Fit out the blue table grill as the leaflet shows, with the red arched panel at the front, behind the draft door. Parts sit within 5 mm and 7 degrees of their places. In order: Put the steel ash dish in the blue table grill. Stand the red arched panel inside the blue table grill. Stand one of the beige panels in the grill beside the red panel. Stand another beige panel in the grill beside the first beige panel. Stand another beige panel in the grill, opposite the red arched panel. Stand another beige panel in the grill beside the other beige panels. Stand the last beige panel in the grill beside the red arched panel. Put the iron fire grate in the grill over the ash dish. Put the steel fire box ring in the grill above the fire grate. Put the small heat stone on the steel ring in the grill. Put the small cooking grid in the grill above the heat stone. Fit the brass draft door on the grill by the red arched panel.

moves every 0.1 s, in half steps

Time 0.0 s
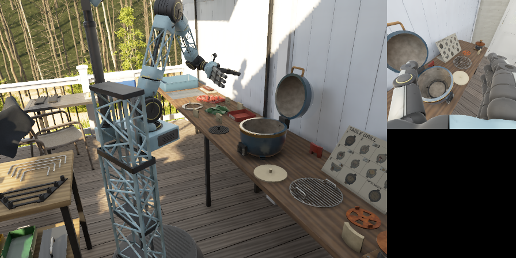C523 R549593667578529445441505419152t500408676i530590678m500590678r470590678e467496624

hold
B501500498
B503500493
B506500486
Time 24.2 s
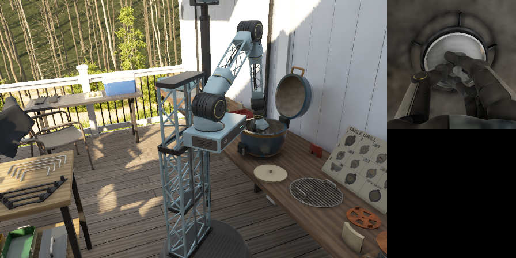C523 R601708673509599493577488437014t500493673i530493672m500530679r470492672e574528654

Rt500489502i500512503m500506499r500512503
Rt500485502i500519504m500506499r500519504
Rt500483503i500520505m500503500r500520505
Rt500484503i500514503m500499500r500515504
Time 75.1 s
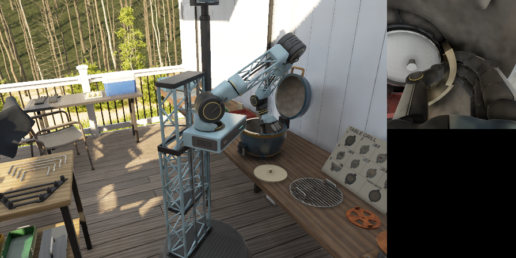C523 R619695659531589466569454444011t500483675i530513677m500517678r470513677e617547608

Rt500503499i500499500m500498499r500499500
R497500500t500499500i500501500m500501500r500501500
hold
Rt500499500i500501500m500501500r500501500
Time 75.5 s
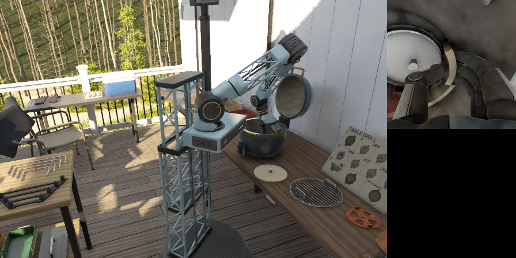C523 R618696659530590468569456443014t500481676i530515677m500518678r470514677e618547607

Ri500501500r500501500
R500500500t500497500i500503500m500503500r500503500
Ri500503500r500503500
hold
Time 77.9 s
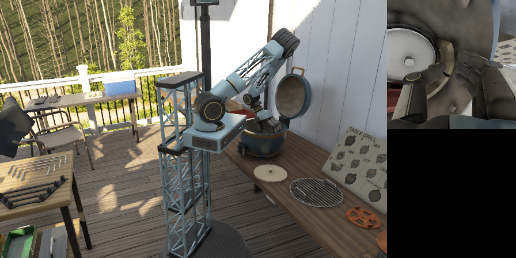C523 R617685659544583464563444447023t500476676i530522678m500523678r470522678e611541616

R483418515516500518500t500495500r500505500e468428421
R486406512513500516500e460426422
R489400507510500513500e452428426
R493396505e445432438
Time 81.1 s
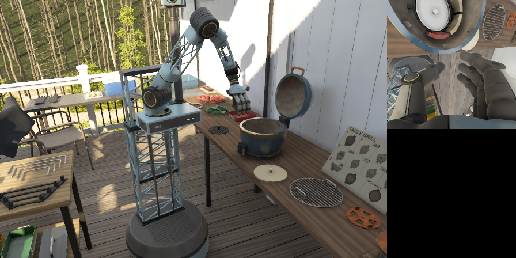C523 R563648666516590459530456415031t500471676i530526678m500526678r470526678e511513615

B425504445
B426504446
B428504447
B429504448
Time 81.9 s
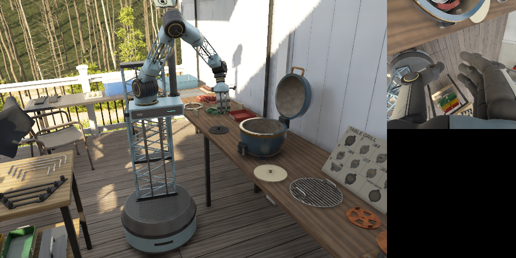C523 R537648681502590456502456410031t500471676i530526678m500526678r470526678e471513649

B444503459
B447503462
B451502466
B456502470
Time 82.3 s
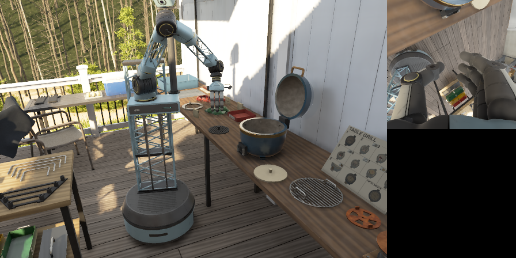C523 R530648688498590456493456411031t500471676i530526678m500526678r470526678e459513665

B462502473
B467501477
R500500500 B472501482
B478501486
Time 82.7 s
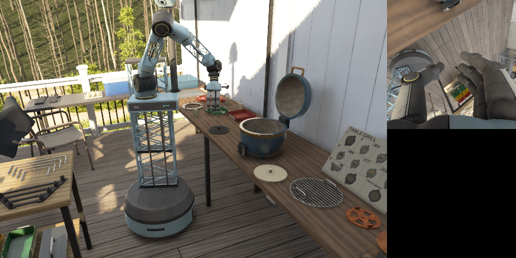C523 R525648693494590456486456411031t500471676i530526678m500526678r470526678e452513676

B484501490
R501500498 B489501494
hold
B499501501
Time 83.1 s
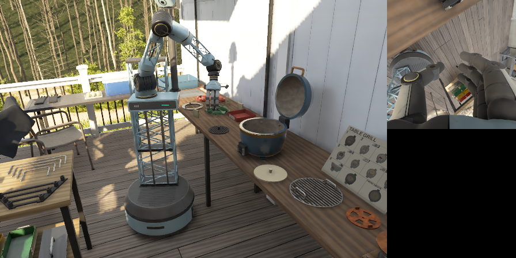C523 R524648696493590456484456412031t500471676i530526678m500526678r470526678e451514680

B501501504
B502501509
B503501516
B503501521
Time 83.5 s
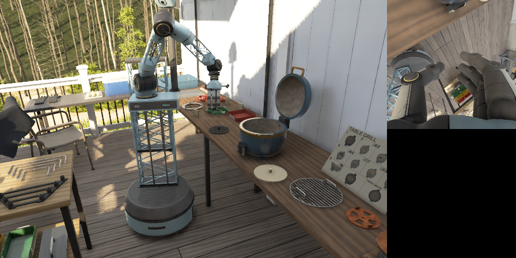C523 R526648699495590456487456411031t500471676i530526678m500526678r470526678e454514681

B503501527
B504501533
R500500503 B505501538
B505501542
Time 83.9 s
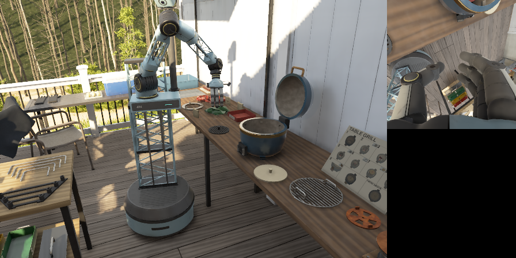C523 R532648711500590456497456410031t500471676i530526678m500526678r470526678e461514684

B505501547
R499498502 B506501553
B506501557
B507501560
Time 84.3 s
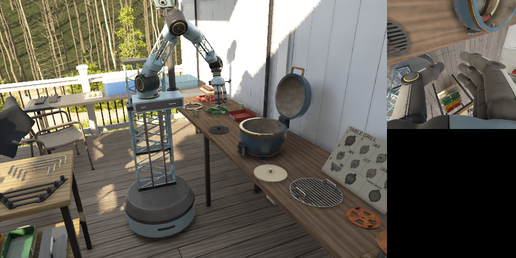C523 R538648730507590456512456411031t500471676i530526678m500526678r470526678e472513691

B507501564
B508501567
B508501570
B508501572
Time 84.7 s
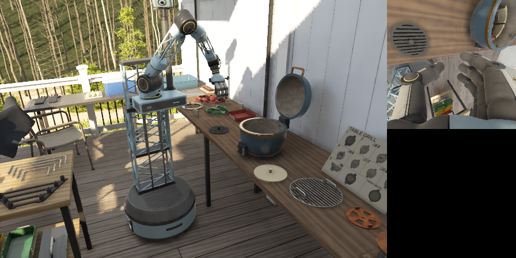C523 R542648754516590459530456416031t500471676i530526678m500526678r470526678e485513703

B508502575
R499500502 B508502578
B508502578
B509502579
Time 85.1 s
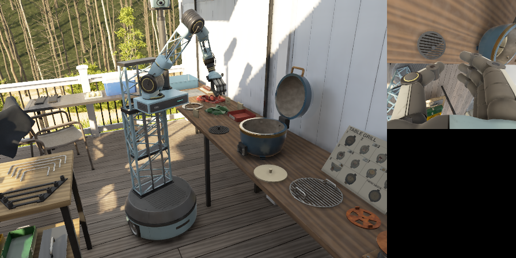C523 R539648783525590463549456425031t500471676i530526678m500526678r470526678e496514719

B509502581
B509502581
B509502581
B509502581
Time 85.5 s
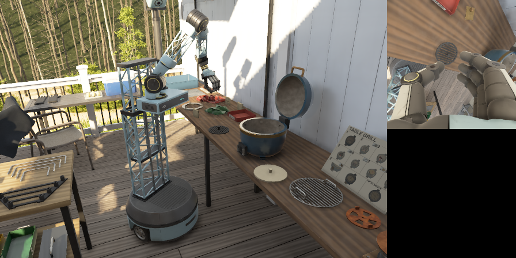C523 R530648810533590471566456439031t500471676i530526678m500526678r470526678e504514738

B508502580
B508502579
B508502578
B508502575
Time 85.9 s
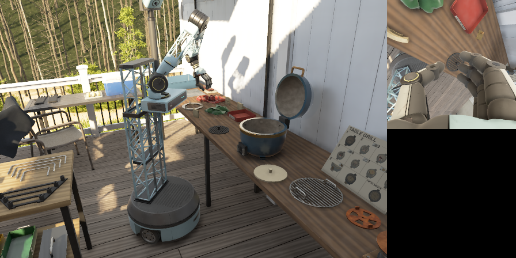C523 R514648834539590479578456457031t500471676i530526678m500526678r470526678e506514758

B508502573
B508502571
B507502567
B506502563
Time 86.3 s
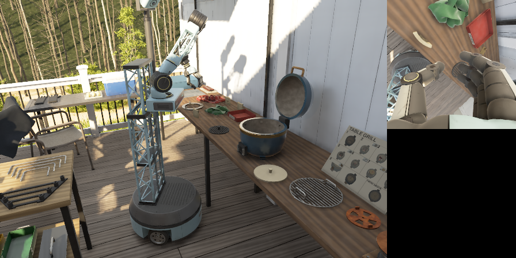C523 R497648851543590488586456474031t500471676i530526678m500526678r470526678e504514775

B506502561
B506503558
B505503553
R501500498 B504503548
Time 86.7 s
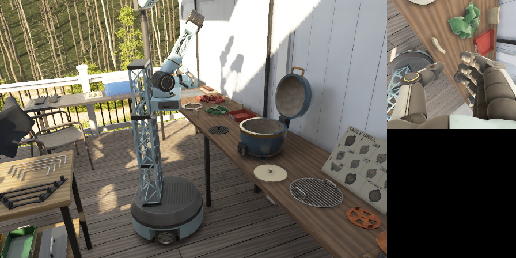C523 R480648862544590495589456489031t500471676i530526678m500526678r470526678e500514789

B503503545
B503503541
B502503536
R501498498 B502503530
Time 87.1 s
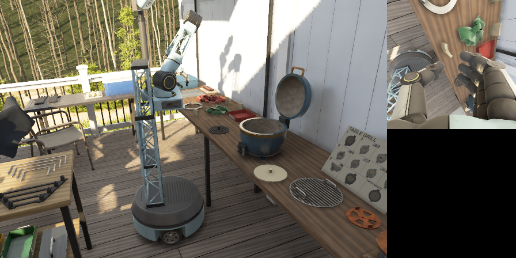C523 R468648868544590500590456499031t500471676i530526678m500526678r470526678e496514798

B501503525
B501503519
R503500500 B500503514
B500503508
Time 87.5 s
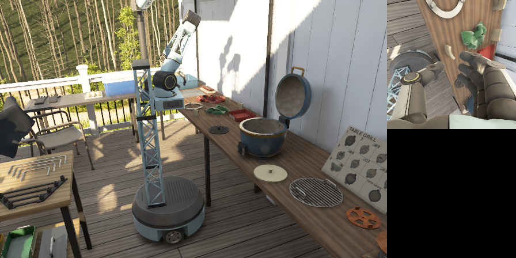C523 R463648870544590502590456503031t500471676i530526678m500526678r470526678e494513802

hold
hold
hold
R503490502500516500500 B500500500
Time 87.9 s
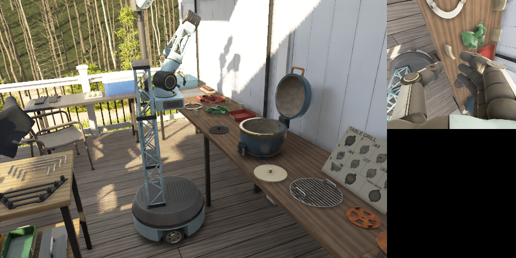C523 R463648870544590502590456502031t500471676i530526678m500526678r470526678e493513802

R505480507500534503500
R512484514501550506500e503512515
R519498518501564506500e513524528
R527514521501572506500e518532535
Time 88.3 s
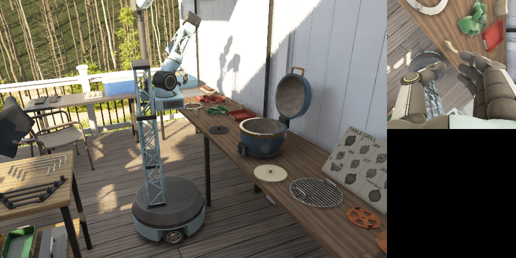C523 R466646873538591486584459466031t500471676i530526678m500526678r470526678e494515805

R527524521501572506500e502524532
R528530517502572504500e475506528
R527532514503570502500e458494523
R525530510505560504500e455488518
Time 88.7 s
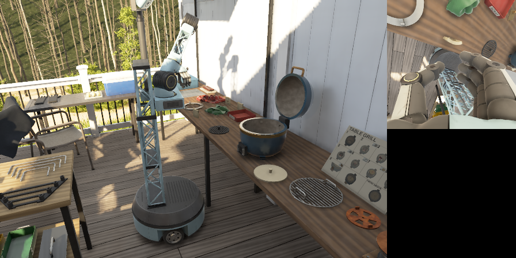C523 R471652876523593470556462427031t500471676i530526678m500526678r470526678e491518812

R522528505503550502500e442482515
R519524502504544501500e429480515
R516522502504542501500e426482515
R518522499504542501500e429488518
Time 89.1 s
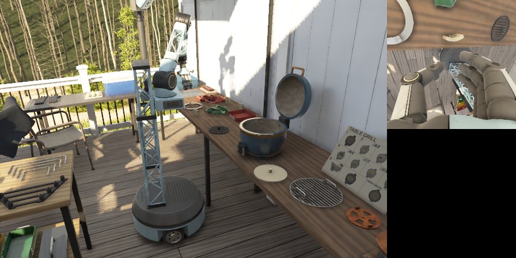C523 R475658877511594467529465411031t500471676i530526678m500526678r470526678e477515815

R521524496504542501500e433494520
R519524495503544500500e436498523
R519524495504548498500e437502524
R521526493506550499500e439506525
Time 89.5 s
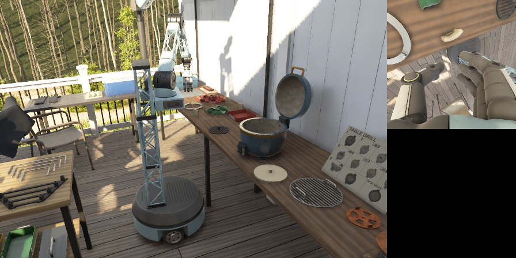C523 R478663877499595468496468405031t500471676i530526678m500526678r470526678e463514820

R522528489506552499500e439510525
R522528485504554498500e438514530
R522530482504556498500e437520531
R523530477505560497500e434524532
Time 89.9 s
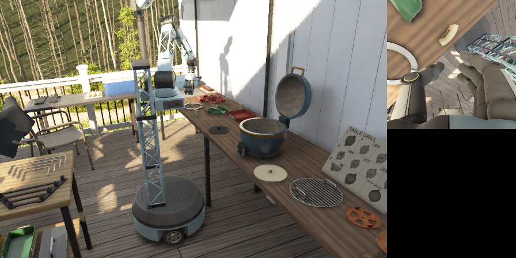C523 R482670874487596474458471414031t500471676i530526678m500526678r470526678e450517827

R524530473505566497500e431530535
R525528469504568495500e426536538
R526528464504568495500e421548544
R529538451504556495500e435554546
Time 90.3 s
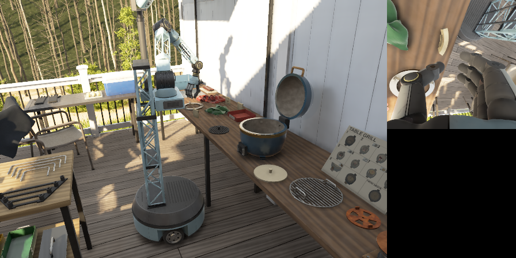C523 R488676867479597485421475444031t500471676i530526678m500526678r470526678e435525835

R536552436502536497500e486544537
R535568441501518498500e525536533
R521578463
R507566485
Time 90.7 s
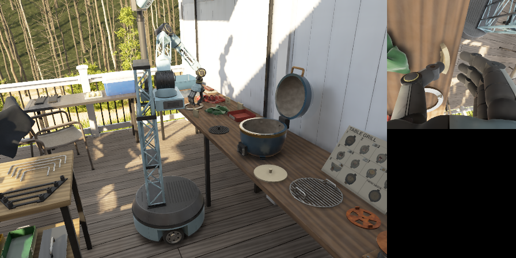C523 R493689858478597489415476454031t500471676i530526678m500526678r470526678e436535843

R500540497
R500516497
hold
hold
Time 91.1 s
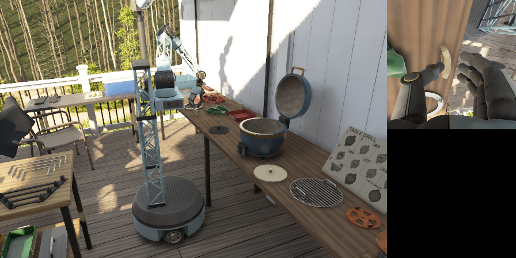C523 R493695857479597489415476454031t500471676i530526678m500526678r470526678e438538846

R498502503t500501500m500499500
R492516514t500502500r500499500
R487532523500502500500t500505498i500498499m500497499r500498499
R489540517t500501500i500499500m500499500r500499500
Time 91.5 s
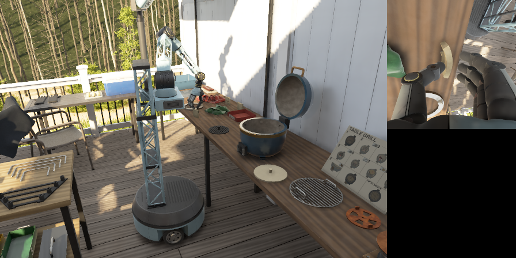C523 R492698860479597489414476454029t500473676i530526678m500525678r470526678e438541848

R496538505i500498500r500499500
R500534500
R501528498i500499500
R501516498
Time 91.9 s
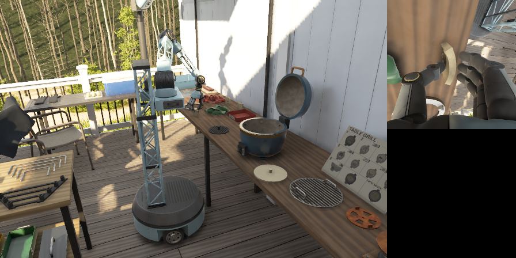C523 R491706861479597489414476455028t500473676i530524678m500525678r470525678e440546851

hold
hold
Rt500502500i500499500m500498500r500499500
Rt500505500i500496500m500495500r500495500
Rt500505500i500492500m500495500r500492500
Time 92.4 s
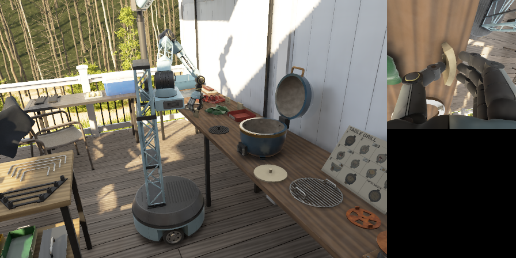C523 R491707861479597489414476455027t500474676i530524678m500524678r470524678e440546851

Rt500505500i500496500m500495500r500495500
Rt500505500i500496500m500494500r500495500
Rt500505500i500496500m500495500r500496500
Rt500503499i500499500m500499499r500499500
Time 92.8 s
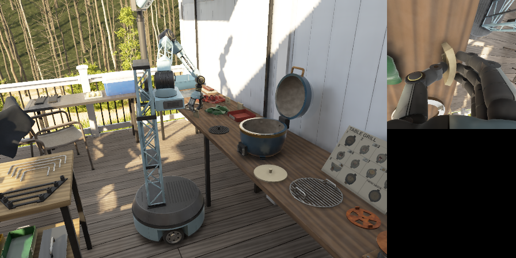C523 R491707861479597489414476455014t500480676i530517678m500517679r470517678e440546851

Rt500511495i500495498m500495497r500496498
R500496500t500518491i500492496m500490495r500492496
R500486500i500492497e490494497
R500470500t500517493i500493498m500487496r500492498
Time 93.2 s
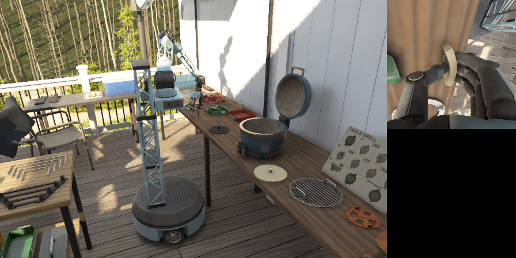C523 R491706861479597489414476455011t500483674i530514676m500517677r470514676e439546851

R500452500t500519492i500492498m500487496r500492498
R503438500t500519491i500492497m500486495r500492497
R500442500t500519491r500492497
R500454500t500518492i500493497m500487495
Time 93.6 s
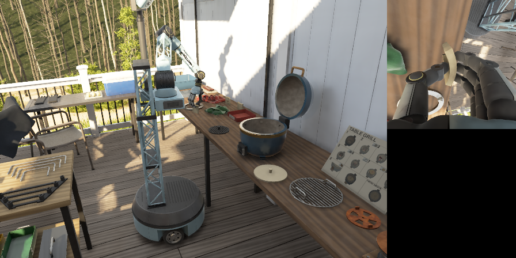C523 R491694861479597489414476455010t500483675i530513676m500517678r470513677e436538846

R500476500t500517493i500494498m500488496r500493498
Rt500516493r500494498
Rm500489496
Rt500515494
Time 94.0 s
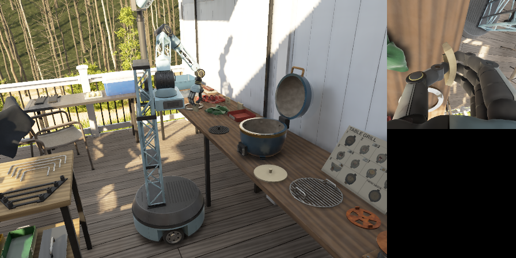C523 R491692861479597489414476455011t500483675i530513677m500517678r470513677e435536844

R502494497t500514494i500495498
R507474491508494503500r500495498
R517452478515484507500t500513495m500490497
R539440454521468506500e552434444
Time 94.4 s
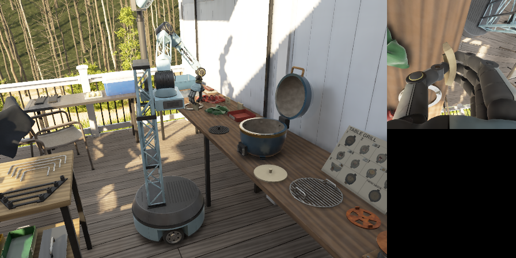C523 R493687859477597493417477449011t500483675i530513677m500517678r470513677e439530840

R557440435525454504500e567432436
R571446421526446503500i500496499e579434427
R578452409524444499500t500512495m500491497e581440424
R580458403522444495500r500496498e575450425
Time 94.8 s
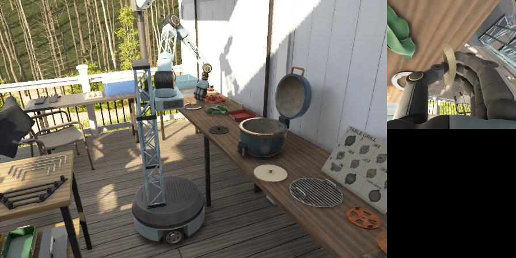C523 R507675843477597503443489419011t500483675i530513677m500517678r470513677e455516825

R579464404521446493500
R580468403519448492500t500511495
R583468402517448491500t500511496
R581470401516448490500r500496499
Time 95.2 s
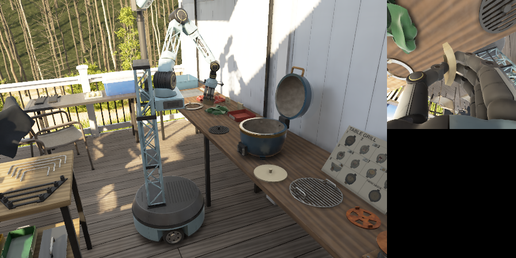C523 R525668822481598510479505402011t500483675i530513677m500517678r470513677e470508808

R579472401513450490500e550480437
R579474401512452489500e546484442
R577474403511454486500e545486441
R574474403511456486500t500510496i500497499m500492498r500497499e542488441
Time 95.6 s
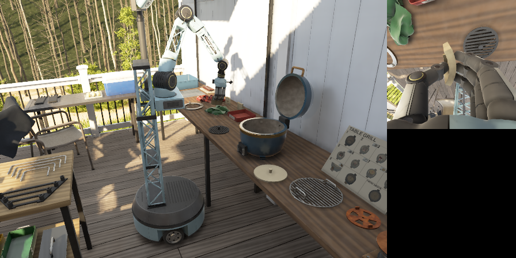C523 R542663801485598513516516402011t500482675i530513677m500517678r470513677e481504794

R574476403508456486500
R576476402508454486500
R575476399507454485500t500509497i500498499
R575476396505454484500m500493498
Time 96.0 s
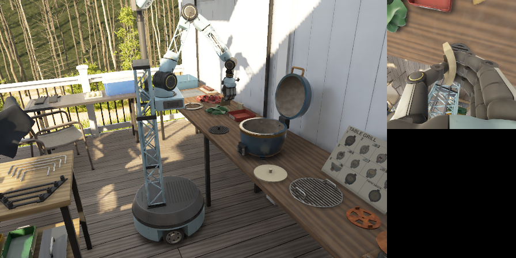C523 R559658780491598516549519415011t500482676i530513677m500517678r470513677e491502781

R575478396507454482500
R577478397507454482500t500508497r500498499e540506447
R575478396504456483500
R572478396502456481500t500507497i500498499m500494498
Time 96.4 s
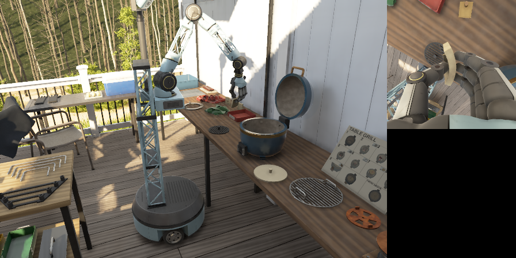C523 R575653757498598519577514437011t500482676i530514677m500517678r470514677e499503770

R572480394501454480500
R572480391499454479500
R570480392498456480500
R569482394496456479500e536516445
